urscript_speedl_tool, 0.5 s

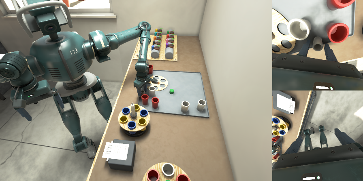R -378 443 375, 0 100 0, -89 0 -46, 110. L -3 729 747, 0 100 0, -68 0 -73, 49. Base. Camera 777, -4 69 72, 100 6 0

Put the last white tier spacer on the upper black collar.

speedl(in_tool([0.000, 0.000, 0.000, 0.00, 0.00, 0.00]), a=5) # right
rq_move(0) # right
speedl(in_tool([0.000, 0.000, 0.001, 0.00, 0.00, 0.00]), a=5) # left
rq_move(210) # left
set_base([0.000, 0.000, 0.000])
